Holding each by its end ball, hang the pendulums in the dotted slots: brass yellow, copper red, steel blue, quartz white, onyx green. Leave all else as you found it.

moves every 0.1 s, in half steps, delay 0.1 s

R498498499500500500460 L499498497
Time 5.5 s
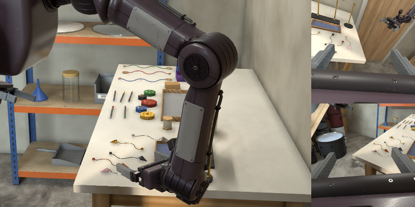C520 R493654553440510579579496561110e528566482 L402640627594517469475472407110e315568590

R499502511498502499460
R499506529492506498460
R499508558486510497500 L498500499
R499512585478514495500
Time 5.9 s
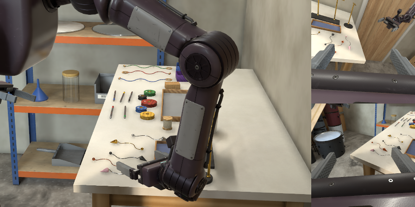C520 R493655558442514581581498558105e529566484 L402640627594518469475472407110e314568590

R498516598471518494460
R498516598470520493460
R499516592471520491460
R500514586471520491468
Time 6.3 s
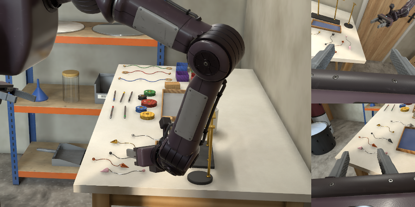C520 R493659580455533583589506546047e532564490 L402641628594517469475472407110e315568590

R499512583470520493500
R499514583470522493500
R500514581470522493500
R500514581470520493500
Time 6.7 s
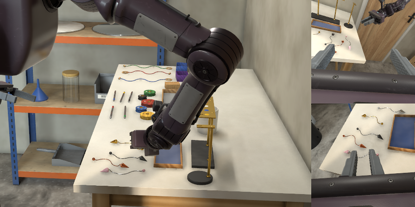C520 R493662599470553579595510530022e533568495 L402640627594518469475472407110e314568590

R500512581470520493500
R501512580470520493500
R500514581470520493500
R499514583470520493500
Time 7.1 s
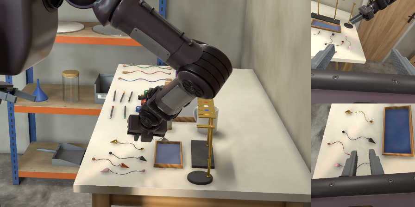C520 R493666617484571568599510513022e529578504 L402640627594518469475472407110e314568590

R501514584470520493500
R501514589470520493500
R500518590471520494500e430542621
R499522592471520494500e421526630
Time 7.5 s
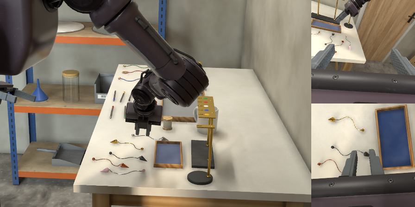C520 R494669637497585552600506495022e519590525 L402640627594518469475472407110e314568590

R497530584476518494500
R498538573480514494500
R499542549487508495500
R501534523
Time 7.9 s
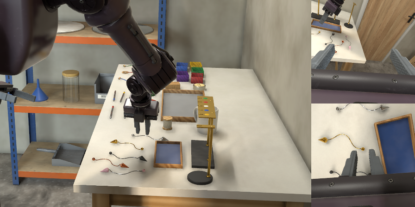C520 R493677656506593536599501483022e503593552 L401641628594517469475472407110e314568590

R503522504500502500500
R505508496
hold
hold
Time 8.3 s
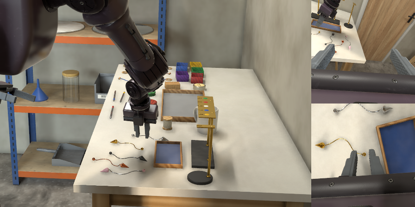C520 R493681657506594535598500482022e497591559 L401640627594517469475472407110e314567590

hold
hold
R499498497
R500496496
hold
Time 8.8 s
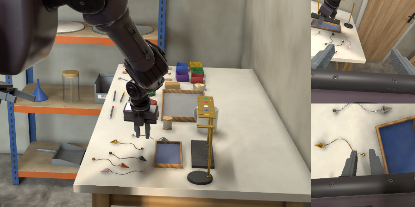C520 R494682658507593535598500482022e497591559 L401641627594517469475472407110e314568590

hold
R500498496
hold
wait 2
R499496497e495506504 L499496497e501504503
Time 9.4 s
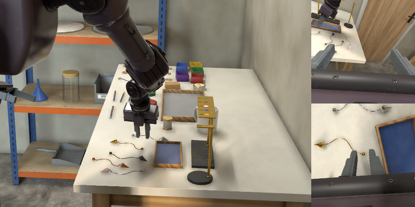C520 R494681657507593535598500482022e498591558 L401641627594517469475472407110e314568590

Re499512502 Le497508501
Re504516502 Le496510500
Re505518503 Le495512502
Re506522501 Le493514501
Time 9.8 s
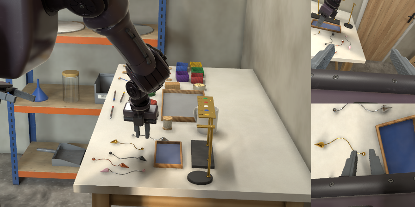C520 R493681657507593535598500482022e499594557 L401640627594517469475472407110e312569590

Re506526501 L501496498e489518499
Re506530501 L502496496e489520499
Re506532501 Le488520498
Re506534501 Le488522496
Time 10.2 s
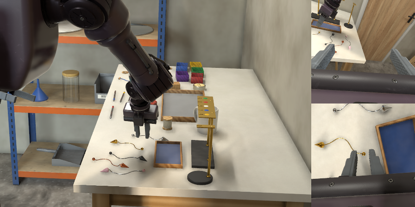C520 R493681657507593535598500482022e501600556 L401640627594517469475472407110e309572589

Re505536503 Le488524496
Re503536504 Le488524496
Re502536505 Le490526497
Re502534505 Le491526495
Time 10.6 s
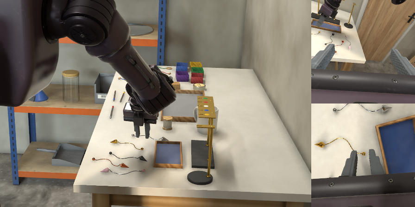C520 R493681657507593535598500482022e503608555 L401640627594518469475472407110e305576587

Re501532507 Le491526495
Re500532509 Le493524496
Re500532509 Le493526496
Re499532511 Le493526496
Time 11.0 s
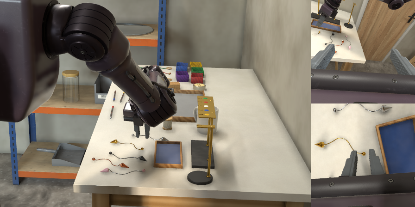C520 R493681657506593535598500482022e504616555 L401640627594518470475472407110e302581585

Re496534512 L501500498e493528496
Re496532512 Le495528497
Re496524512 Le496522498
Re496518512 Le498518499
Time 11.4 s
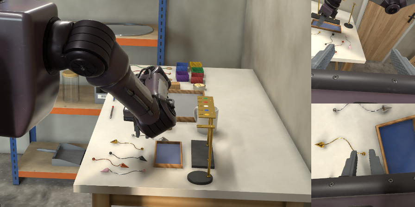C520 R493681657507593535598500482022e504624556 L401640627594518469475472407110e300587583

R499500497
Re496508507 Le501512503
R501500498
hold
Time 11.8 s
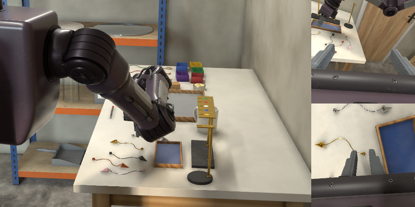C520 R493681657507593535598500482022e504627557 L401640628594517469475472407110e299589582

hold
hold
R499518497
R499538497
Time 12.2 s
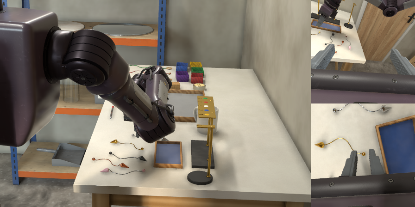C520 R493682657506593535598500482022e504628557 L401640627594517469475472407110e299590582

R501546498
R501542498
R501530498
R502518496
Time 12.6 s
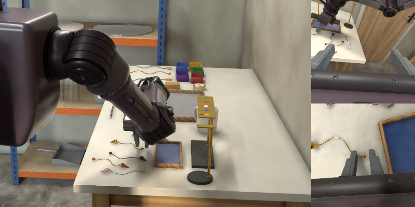C520 R493691657506594535598500482022e504629556 L401640628594517469475472407110e299590582

R502508496
hold
R501500498500500500484
hold
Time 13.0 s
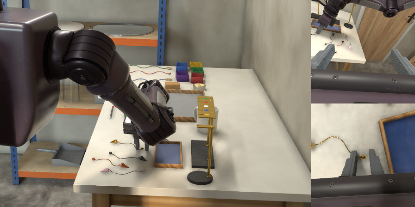C520 R493693657506593535598500482023e504629556 L401640627594517469475472407110e299590582

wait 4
R501500498500500500497
hold
hold
R498490499
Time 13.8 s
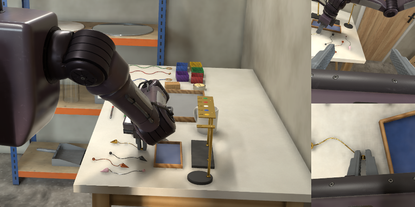C520 R493693657506594535598500482009e504629556 L401640627594517469475472407110e299590582

R493476501
R479452509
R465434516500502500500e473496531
R450422523500506500500
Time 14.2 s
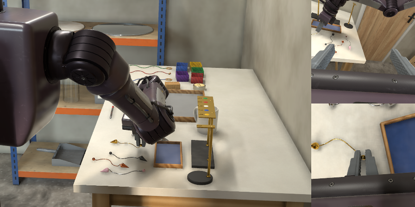C520 R491688659507594535598500482009e503628557 L401640628594517469475472407110e299590582

R440416528501508498500
R439414531501512498500
R442416529500514500500
R453414521502514501500e428482544 L502500496
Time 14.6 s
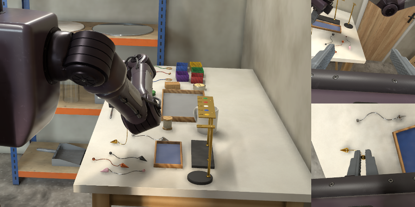C520 R479670665509593535597499476009e493625567 L401640628594517469475472407110e299590582

R469414511503514499500e420496528
R496422495501516498500e427504514
R523432482501516498500e444508500
R546456468500514500500e466518487
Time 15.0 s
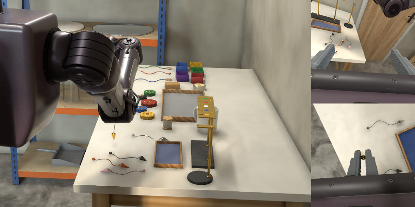C520 R472652668513593535594500465009e476624574 L401641627594517469475472407110e299590582

R562476460500514500500e488528476
R574490453501516498500e505532469
R583496449501516498500e513528471
R586498448501516498500e512522477
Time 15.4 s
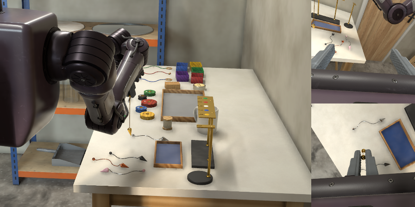C520 R485646661517593533589500454009e470630569 L401641627594517469475472407110e299590582

R587498446501516498500
R589500445501516498500
R589500445501514498500
R589498445501514498500e525514477
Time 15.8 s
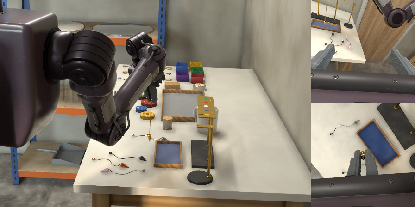C520 R504646649522592532583500444009e472635563 L401640627594517469475472407110e299590582

R586498448502516501500
R580498451502514501500
R570498457501510498500
R557498464499508497500
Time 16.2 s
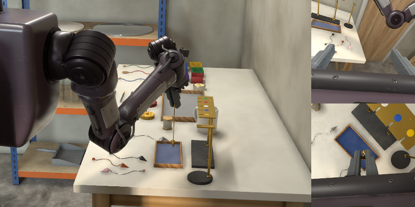C520 R522646638525592530576501436009e475638559 L401640627594517469475472407110e299590582

R544498471500506500500
R533498476500504500500
R522498484
R512498490
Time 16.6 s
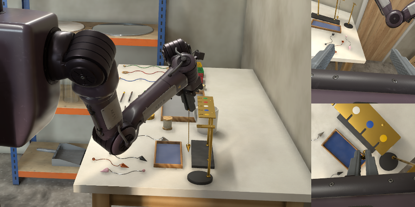C520 R532646632527592529573500432009e477638558 L401640627594517469475472407110e299590582

hold
hold
hold
hold
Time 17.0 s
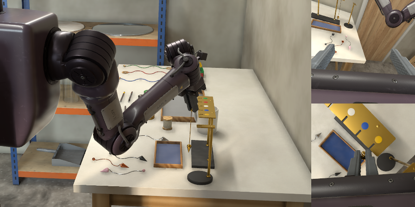C520 R534646631527592529573500432009e478638558 L401640627594517469475472407110e299590582

hold
hold
hold
hold
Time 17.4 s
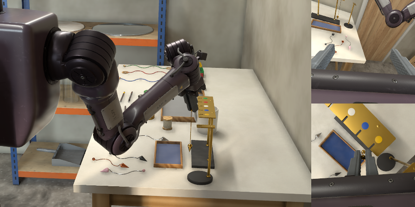C520 R534646631527592529573500432009e478638558 L401640627594517469475472407110e299590582

hold
hold
hold
hold
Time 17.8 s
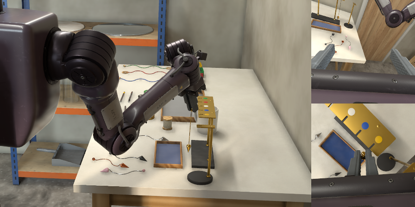C520 R534646631527592529573500432009e478638558 L401640627594517469475472407110e299590582

hold
hold
hold
hold
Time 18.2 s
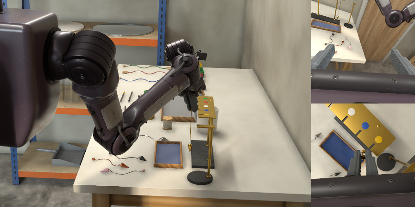C520 R534646631527592529573500432009e478638558 L401640627594517469475472407110e299590582

hold
hold
hold
hold
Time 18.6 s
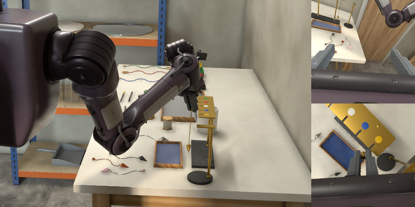C520 R534646631527592529573500432009e478638558 L401640627594517469475472407110e299590582

hold
hold
hold
hold
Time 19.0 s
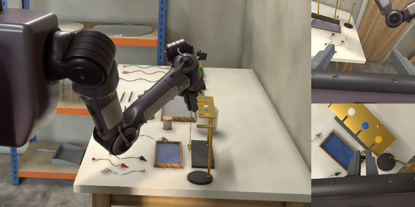C520 R534646631527592529573500432009e478638558 L401640627594517469475472407110e299590582

hold
hold
hold
hold
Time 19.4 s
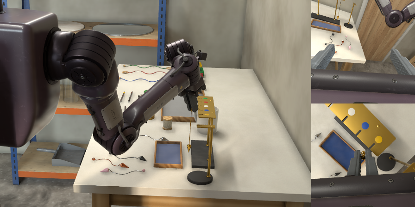C520 R534646631527592529573500432009e478638558 L401640627594517469475472407110e299590582

hold
hold
hold
hold
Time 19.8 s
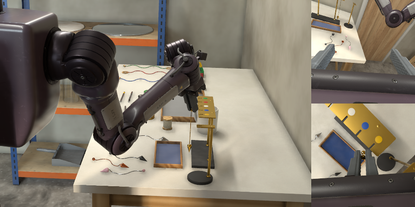C520 R534646631527592529573500432009e478638558 L401640627594517469475472407110e299590582

hold
hold
hold
hold
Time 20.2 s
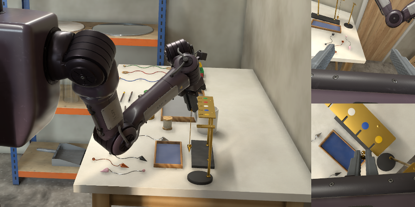C520 R534646631527592529573500432009e478638558 L401640627594517469475472407110e299590582

hold
hold
R508504497
R517508498
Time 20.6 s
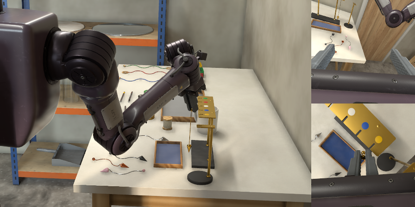C520 R534646631527592529573500432009e478638558 L401640627594517469475472407110e299590582

R522506498
R524502497
R522500496
R522500498
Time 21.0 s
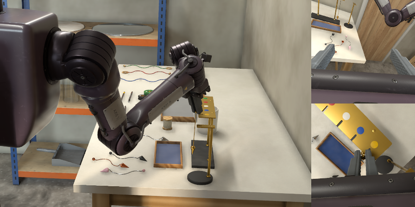C520 R538647631527592529573500432009e481638558 L401640627594517469475472407110e299590582

R520500497
R518500496
R511500497
R505500498500500500513
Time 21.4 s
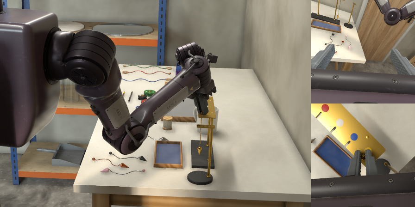C520 R543648631527592529573500432009e484637558 L401640627594517469475472407110e299590582

hold
hold
hold
hold
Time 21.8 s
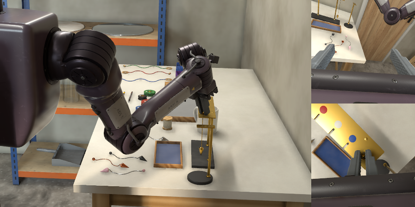C520 R543648631527592529573500432009e485637558 L401640627594517469475472407110e299590582

hold
hold
hold
R500498496
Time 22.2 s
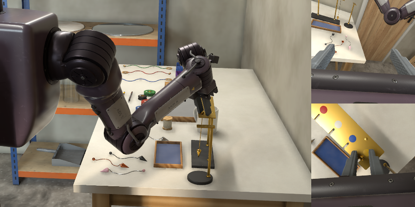C520 R543648631527592529573500432022e485637558 L401640627594517469475472407110e299590582

hold
hold
Re511508483
Re514514473
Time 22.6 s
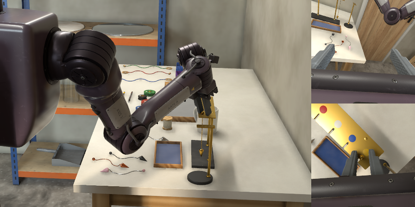C520 R543648631527592529573500432022e485637558 L401640627594517469475472407110e299590582

hold
Re510508480
hold
R496484498e505502494
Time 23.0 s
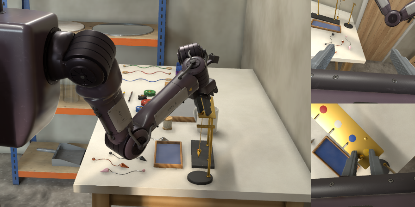C520 R543648631527592529573500432022e486639553 L401640627594517469475472407110e299590582

R489470499
R467476499500496500500
R439494500500490500500
R419516500500482500500
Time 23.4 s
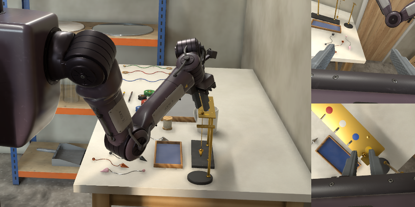C520 R540644631527592529574500433022e485640553 L402640627594517469475472407110e299590582

R410530500497478501500
R405538500497474501500
R405540500497472501500
R405538500497472501500
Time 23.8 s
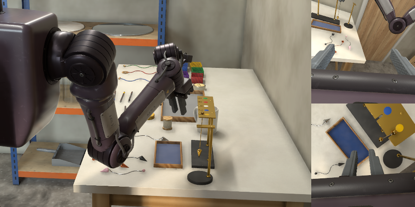C520 R520649632522592532584499446022e474644549 L401640627594517469475472407110e299590582

R407538501497470501500
R407538501496468503500
R405538500498468504500
R405538500499470502500
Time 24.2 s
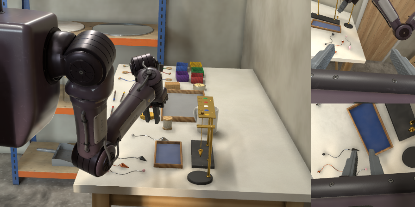C520 R499658632514593534594498466022e465647543 L401640627594517469475472407110e299590582

R405538500497470501500
R407538501496470503500
R405540500496470503500
R408542499497472501500
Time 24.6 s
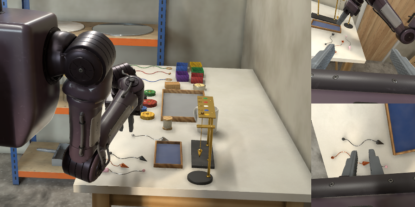C520 R478667633505594534599499489022e460648537 L401640627594517469475472407110e299590582

R412546499499476502500
R426552500499480502500
R440558498499484502500
R465550498499490502500
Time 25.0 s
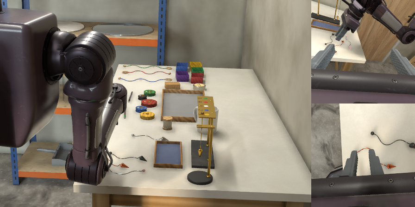C520 R458677634499594533600499508022e464649534 L401641627594517469475472407110e299590582

R488534498
R498516499
hold
hold
